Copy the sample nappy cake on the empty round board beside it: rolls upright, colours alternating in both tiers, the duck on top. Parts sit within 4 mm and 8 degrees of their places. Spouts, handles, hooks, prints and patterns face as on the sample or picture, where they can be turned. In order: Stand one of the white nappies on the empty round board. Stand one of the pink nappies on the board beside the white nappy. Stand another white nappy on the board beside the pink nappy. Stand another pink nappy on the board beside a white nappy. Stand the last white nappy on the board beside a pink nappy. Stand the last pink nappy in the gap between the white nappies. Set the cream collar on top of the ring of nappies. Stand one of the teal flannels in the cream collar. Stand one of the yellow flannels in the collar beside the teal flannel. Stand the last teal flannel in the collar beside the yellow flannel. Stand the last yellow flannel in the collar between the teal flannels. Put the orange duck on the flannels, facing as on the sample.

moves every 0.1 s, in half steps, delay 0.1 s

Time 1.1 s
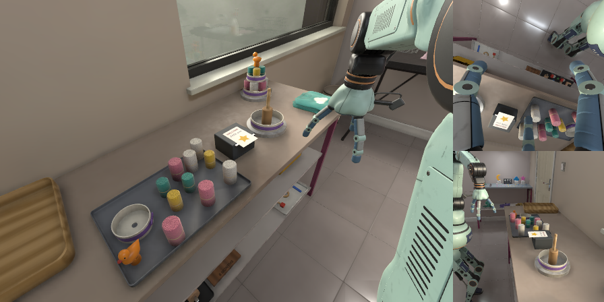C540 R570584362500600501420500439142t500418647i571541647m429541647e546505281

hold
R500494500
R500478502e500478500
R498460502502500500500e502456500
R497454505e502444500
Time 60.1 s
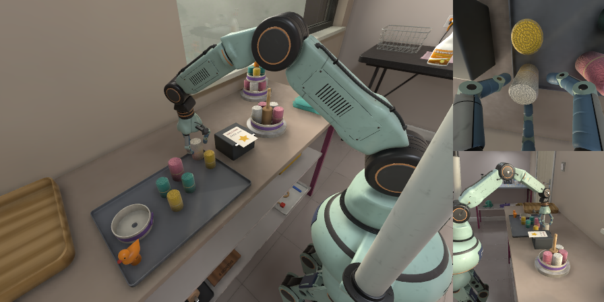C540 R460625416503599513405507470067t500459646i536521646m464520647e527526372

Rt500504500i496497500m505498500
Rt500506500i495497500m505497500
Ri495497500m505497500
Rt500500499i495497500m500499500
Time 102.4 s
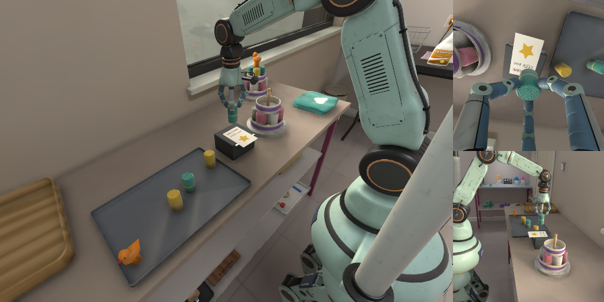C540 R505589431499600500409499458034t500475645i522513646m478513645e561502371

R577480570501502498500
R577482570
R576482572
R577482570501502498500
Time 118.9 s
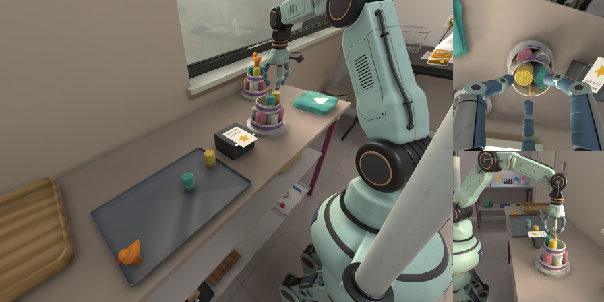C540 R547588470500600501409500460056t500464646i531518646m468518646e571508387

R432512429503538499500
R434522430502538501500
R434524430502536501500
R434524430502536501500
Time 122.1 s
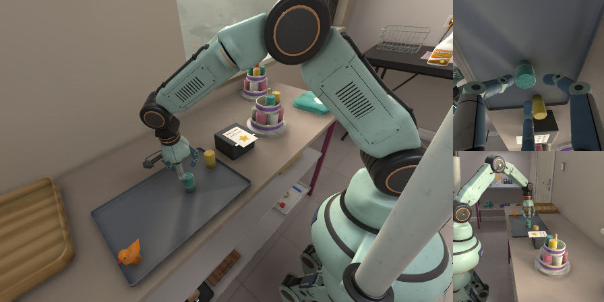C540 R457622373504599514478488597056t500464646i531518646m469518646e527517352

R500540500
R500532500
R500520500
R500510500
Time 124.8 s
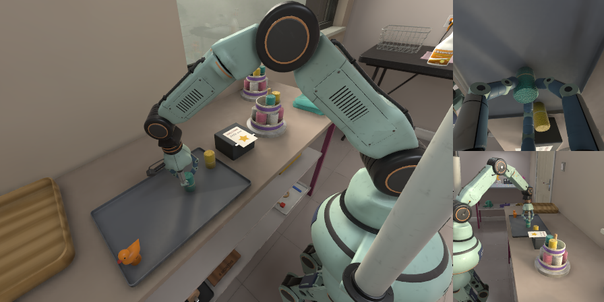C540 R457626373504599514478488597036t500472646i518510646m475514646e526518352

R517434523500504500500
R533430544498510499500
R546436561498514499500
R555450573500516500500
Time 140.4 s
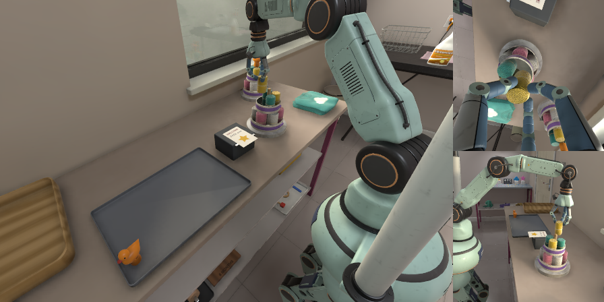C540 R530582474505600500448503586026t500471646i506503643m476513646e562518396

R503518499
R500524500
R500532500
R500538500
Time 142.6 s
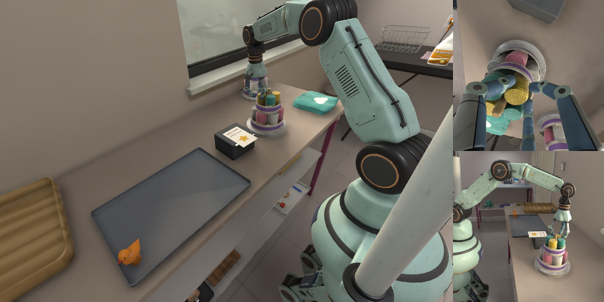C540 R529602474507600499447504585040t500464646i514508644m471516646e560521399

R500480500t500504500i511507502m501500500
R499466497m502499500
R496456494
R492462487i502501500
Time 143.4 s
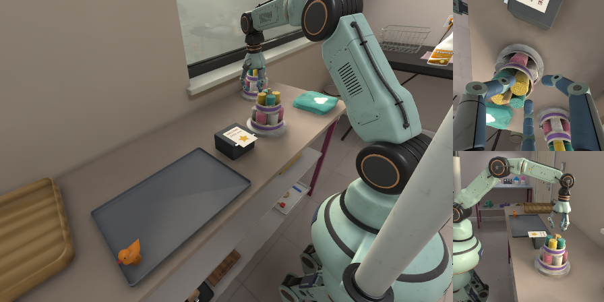C540 R527591471506600499448504585051t500467646i529517646m471517646e560518395

hold
R489498483t500497500i502501500m498501500
R477498464502502501500
R463502442502504501500
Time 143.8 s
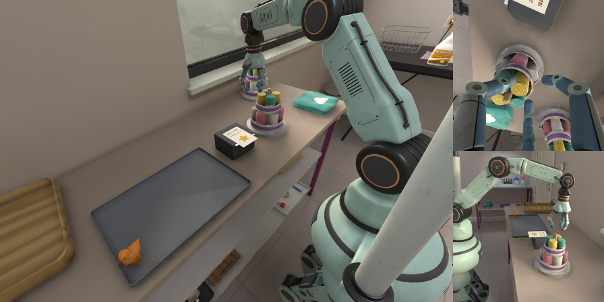C540 R525591469506600499448504585053t500465646i530517646m470517646e560515392

R456508427499506502500
R449512418499506502500
R444516414500506500500
R444516412500506500500
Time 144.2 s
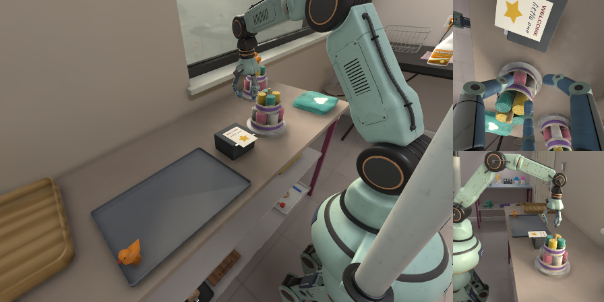C540 R515593452505600500452503588056t500464646i531518646m469518646e558509382

R446516413499506502500
R447516411499506502500
R444516412499506502500
R444516412499506502500
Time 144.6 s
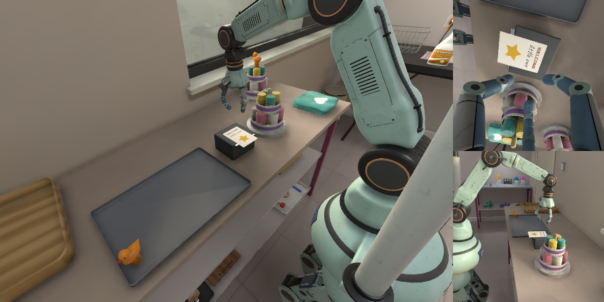C540 R503597433505600500456502590056t500464646i531518646m469518646e555505373

R446516413499508502500
R446516413499508502500
R445516410499506502500
R446516413499506502500
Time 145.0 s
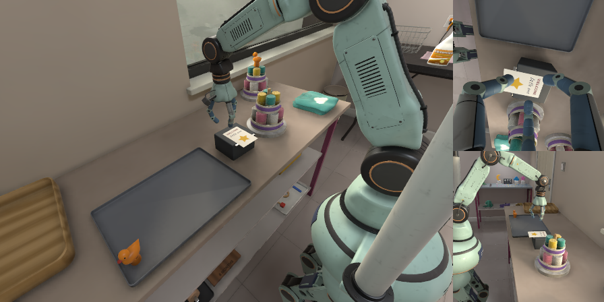C540 R491600413504600500461502592056t500464646i531518646m469518646e551504366

R444516412499506502500
R445516410500506500500
R447516411499506502500
R444518412499506502500
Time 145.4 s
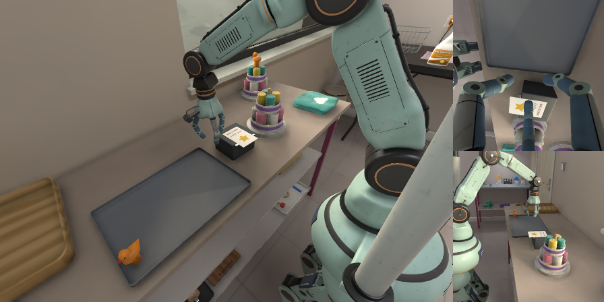C540 R479604394504600500465501594056t500464646i531518646m469518646e546505359

R444516412499506502500
R445516410499506502500
R447518411499506502500
R446516413499506502500
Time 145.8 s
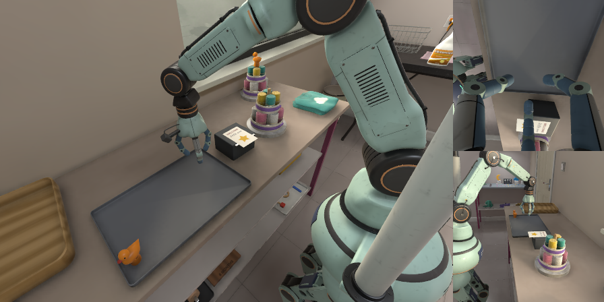C540 R467608374503600500470501595056t500464646i531518646m469518646e539508353

R445518410499506502500
R446518413499506502500
R445518410499508502500
R445516410499508502500
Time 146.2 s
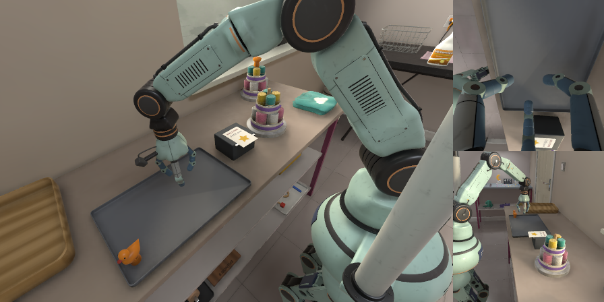C540 R455611354502600500475500597056t500464646i531518646m469518646e530513346

R446516413499506502500
R448518413499506502500
R446518413499506502500
R445518410499506502500
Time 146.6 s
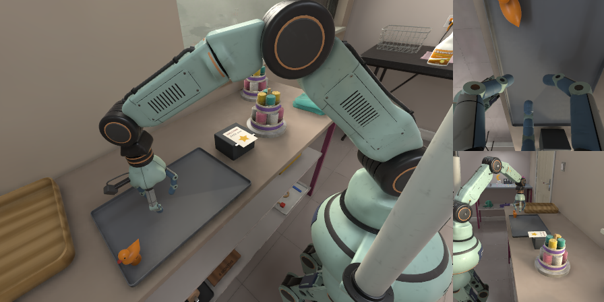C540 R443615335502600500480500598056t500464646i531518646m469518646e520522337

R448518413499506504500
R455516424501506504500
R461512437
R473508456500502500500
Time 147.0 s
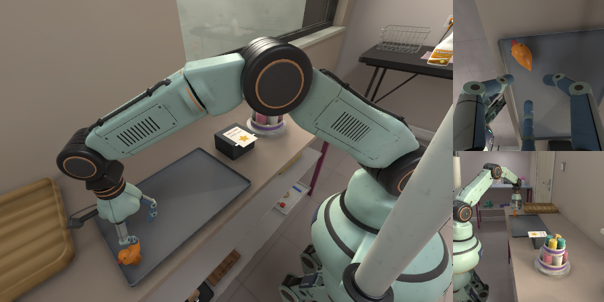C540 R432618317500600501484500599056t500464646i531518646m469518646e513532328

R484506473
R493502489499502502500
R499500497
hold
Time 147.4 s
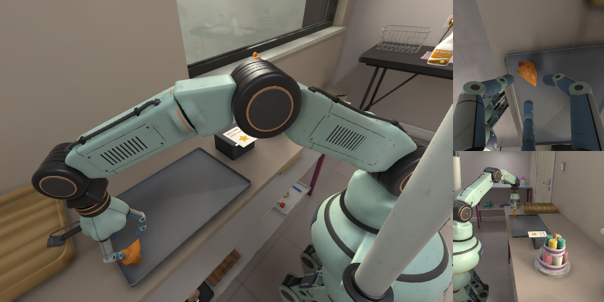C540 R429619312500600500486500599056t500464646i531518646m469518646e511535326

hold
R495510496
R491524490
R493542491
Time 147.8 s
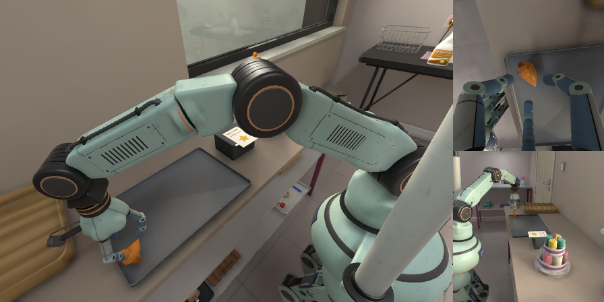C540 R428621311500600500486500599056t500464646i531518646m469518646e510538326

R497552497
R502552501
R501542503
R500530500
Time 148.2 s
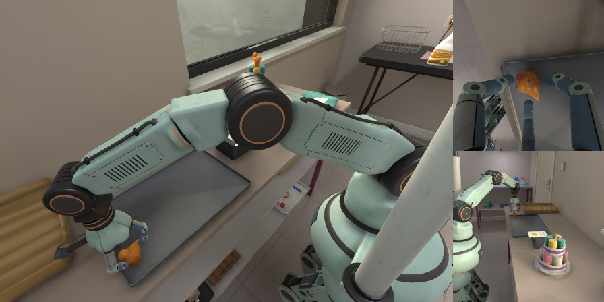C540 R428631311500600500486500599056t500464646i531518646m469518646e508542325

R500520500
R500510500
hold
hold
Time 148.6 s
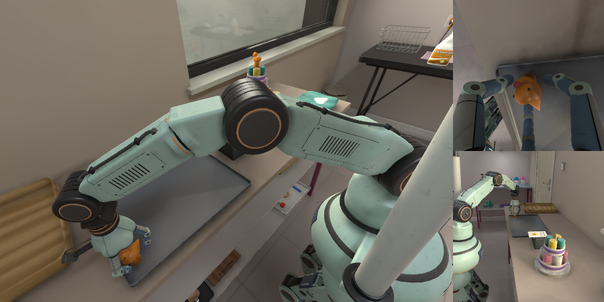C540 R428635311500600500486500599056t500464646i531518646m469518646e507543325

hold
Rt500504500i496498500m504498500
hold
Rt500504500i496498500m504498500
Rt500504500i496498500m504498500
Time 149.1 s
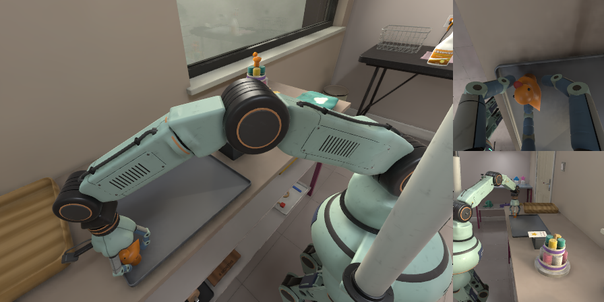C540 R428635311500600500486500599048t500468646i528516646m473516646e507543325

Rt500504500i497498500m504498500
Rt500504500i497498500m504498500
Rt500504500i497498500m504497500
Rt500504500i497498500m504497500
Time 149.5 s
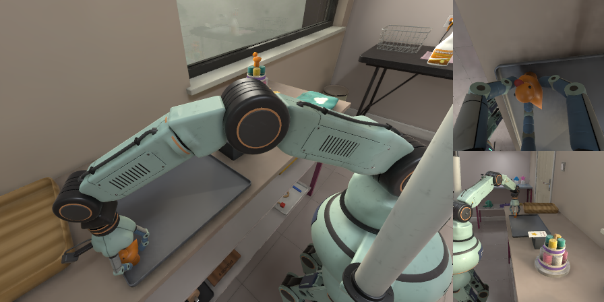C540 R428635311500600500486500599039t500473647i524514647m477514647e507543325

Rt500501499i498499499m502498499
Rt500505498i493496497m507496497
Rt500509497i488493495m512493495
Rt500510496i487492494m513493494
R500494500
R500484500t500509497
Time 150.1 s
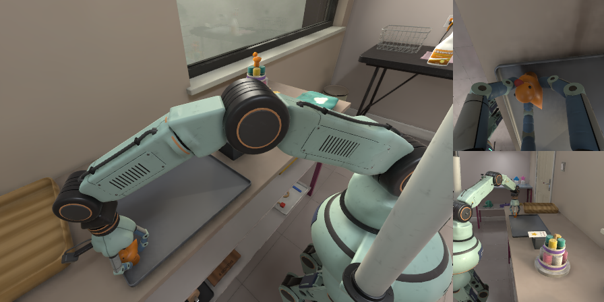C540 R428635311500600500486500599036t500474646i523513646m478512646e507543325

R501464503
R506444508i487493495
R517434523498492499500
R529436542498478499500
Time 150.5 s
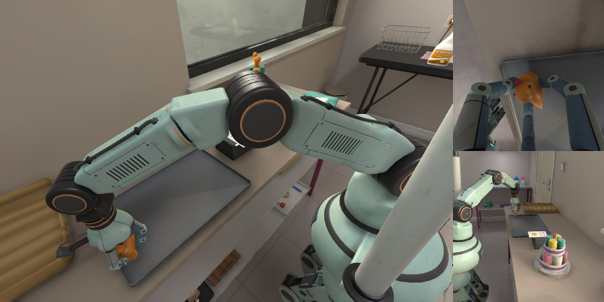C540 R429626312500600500485500599036t500474646i523513646m478512646e511536327

R540446559501468498500
R547460570501464498500
R550470573500464500500
R550476573500464500500
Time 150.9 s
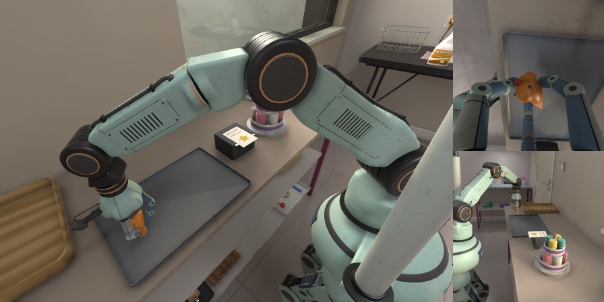C540 R438615325500600500461500592036t500474646i523513646m478512646e520522335

R552478574501462498500
R552480574501462498500
R552480576501464498500
R552480576501464498500
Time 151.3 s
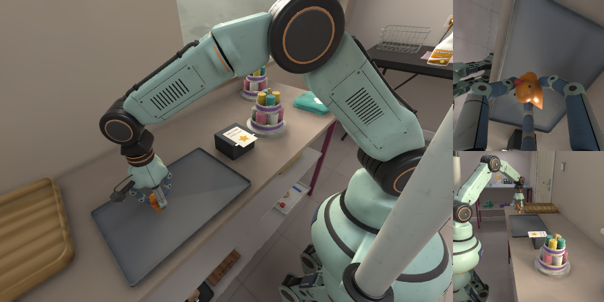C540 R450610342499600500437500578036t500474646i523513646m478512646e530513342

R553478576501464498500
R554478575501462498500m512495496
R552480574498462499500
R552480574498464499500
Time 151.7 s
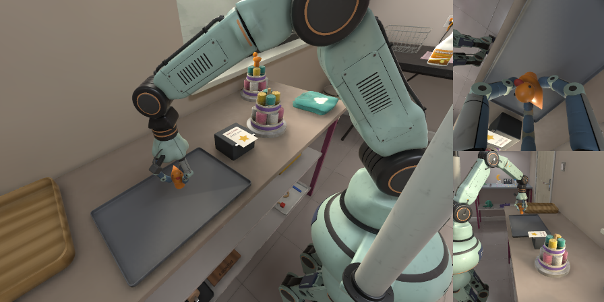C540 R461606358500600500418500557036t500474646i523513646m478513646e539506349

R552480576501464498500
R552480576503464499500
R552480576501462498500
R552480574500462500500
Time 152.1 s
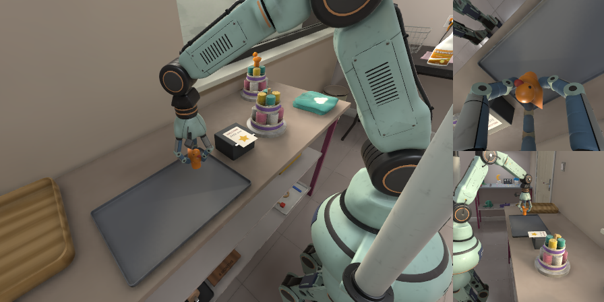C540 R473602375500600500405500532036t500474646i523513646m479513646e548502354

R554480575500464500500
R552478574501464498500
R552480576501462498500
R552482576500462500500
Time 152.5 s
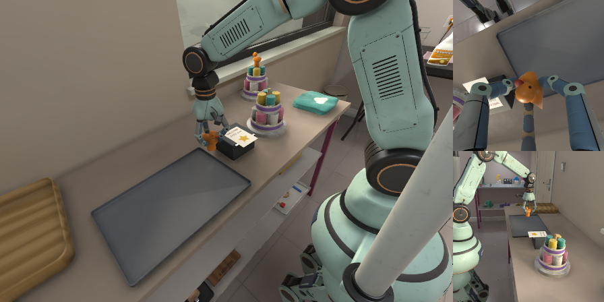C540 R485597391500600499400500504036t500474646i523513646m479513646e555499358

R552480574500464500500
R554480575501464498500
R553480576501462498500
R552480576502462501500
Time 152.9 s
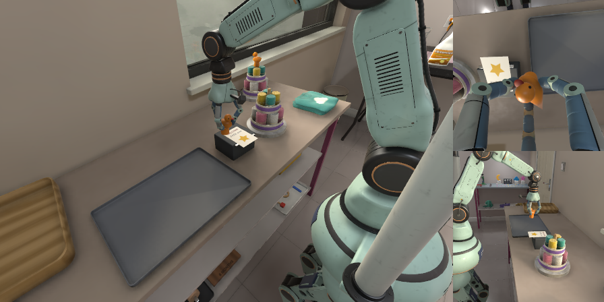C540 R496593408500600499403500477036t500474646i523513646m479513646e560498362

R552480576500464500500
R554480575501464498500
R552482574501462498500
R552482574500462500500
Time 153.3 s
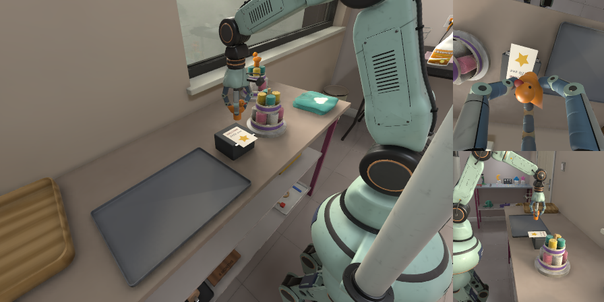C540 R508588425500600499413500450036t500474646i523513646m479513646e563499367

R553480576500464500500
R553480576502464501500
R552482574502464501500
R552480574501462498500
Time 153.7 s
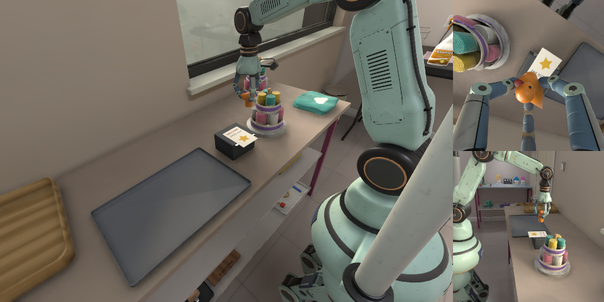C540 R519584441499600499430499428036t500474646i523513646m479513646e566501373

R552482574501462498500
R552482574500464500500
R554482575500464500500
R554482575502464501500
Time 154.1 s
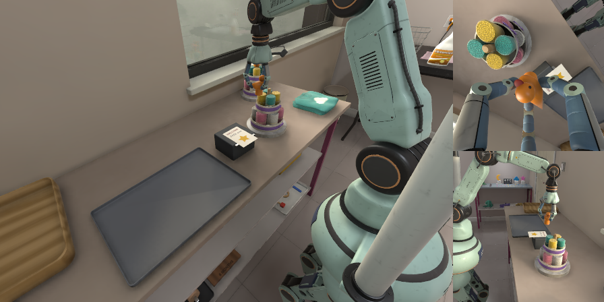C540 R531580458500600499453499412036t500474646i523513646m479513646e567506383

R548482568502466501500
R540484559500470500500
R533488546500476500500
R522494529503486499500
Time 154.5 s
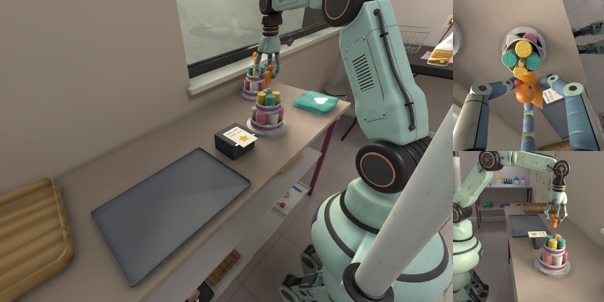C540 R541576472500600499476499403036t500474646i523513646m479513646e570512392

R512496515503492499500
hold
R499500502500500500500
hold
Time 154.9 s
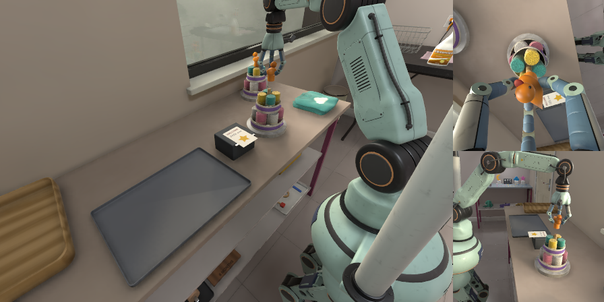C540 R543575475500600500482500402036t500474646i523513646m479513646e570513394

hold
R498514499500504500500
R496528499500506500500
R494534500502506501500
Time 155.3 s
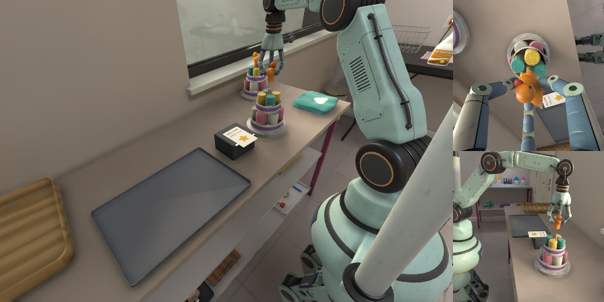C540 R543577475500600500480500402036t500474646i523513646m479513646e570513394

R495534502502506501500
R497526501
R498518499500502500500
R498514499
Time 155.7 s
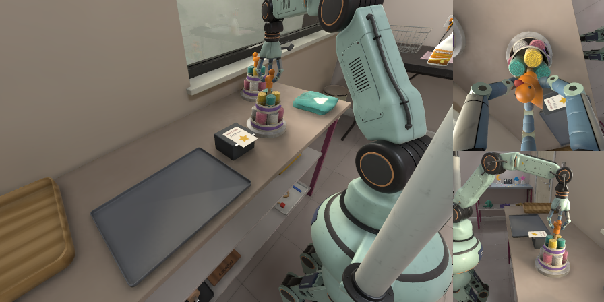C540 R542584475500600500476500403036t500474646i523513646m479513646e569513394

R500514500
R500514500
R500516500
R498516499t501507498i489494496m510496496
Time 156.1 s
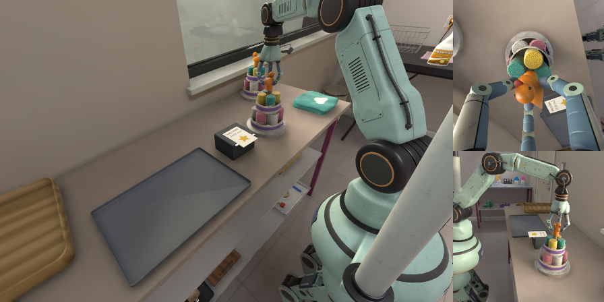C540 R542587475500600500476500403036t500474646i524513646m479513646e569514394

R498514499t501505498i491495497m507497497
R498512499t501506498i490495496m508497496
R498510499t501507497i487494495m509496495
Rt501509497i486493495m511495495
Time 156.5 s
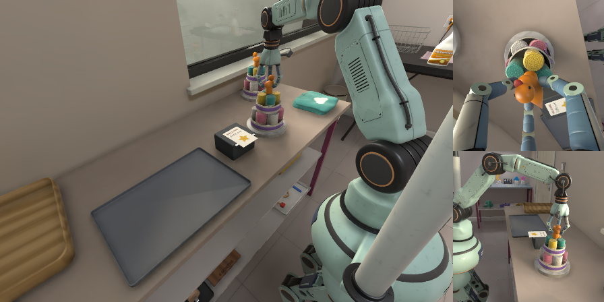C540 R542590475500600501476501403036t500473646i524513646m479513646e569514395

Rt501509497
Rt501509497i486494495
Rt501509497
Rt501507498i490496497m508496497
Rt500502499i496498499m503499499
Rt500499500i501500500m499501500
Rt500497500i502501500m497502500
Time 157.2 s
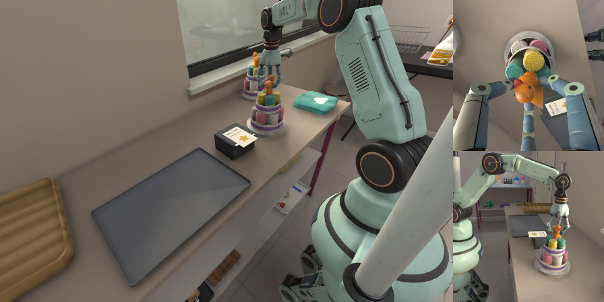C540 R542590475500600501476501403038t500472646i525513646m479513645e569514395

Rt500495500i504503500m496503500
R499502502t500491500i507505500m491505500
Rt500493501i505504501m492504501
hold
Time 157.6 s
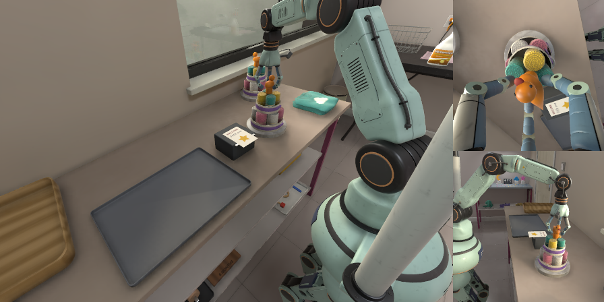C540 R542590475500600501476501403054t500464646i531517646m471517646e569514395

Rm497501501
R500496500
R500492500
R500488500
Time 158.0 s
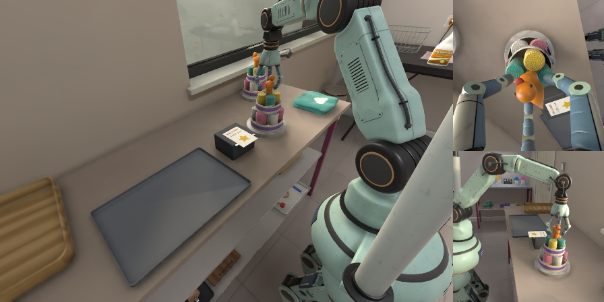C540 R542589475500600501476501403057t500463647i532518647m469518647e569514395

R500482500
R500464500
R501444498
R503430491
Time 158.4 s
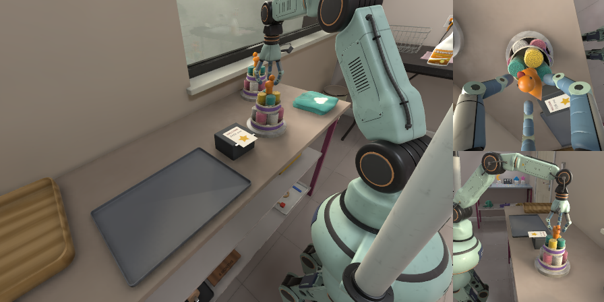C540 R542582475500600501476501403057t500463647i532518647m469518647e569513394

R508426477
R515436457
R522454438
R523472436
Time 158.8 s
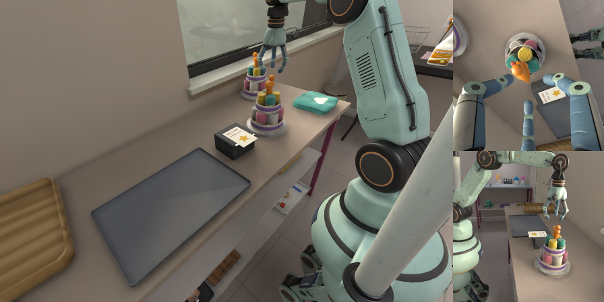C540 R545568466500600501476501403057t500463647i532518647m469518647e572505384

R520486444
R514496460
R509498476
R504500489
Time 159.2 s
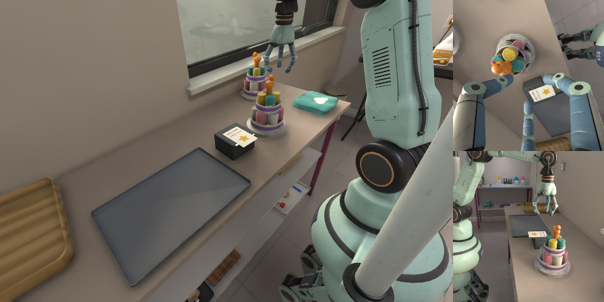C540 R548566457500600501476501403057t500463647i532518647m469518647e575499375

hold
hold
hold
hold
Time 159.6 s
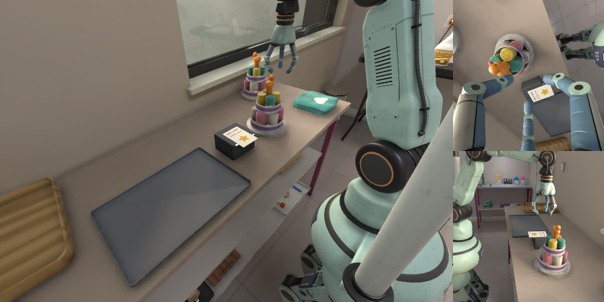C540 R548566457500600501476501403057t500463647i532518647m469518647e575499375

hold
hold
hold
hold
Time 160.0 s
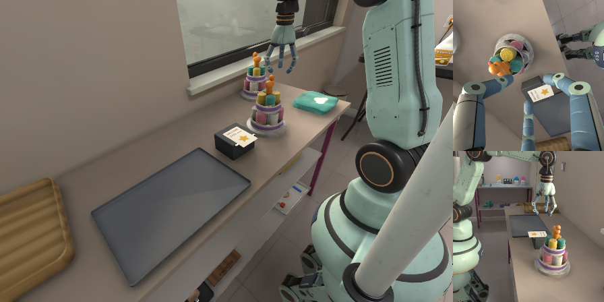C540 R548566457500600501476501403057t500463647i532518647m469518647e575499375

hold
hold
hold
hold
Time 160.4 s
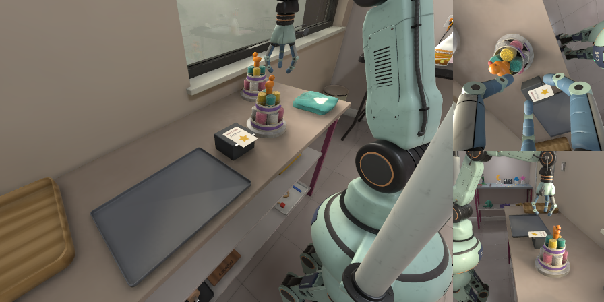C540 R548566457500600501476501403057t500463647i532518647m469518647e575499375

done
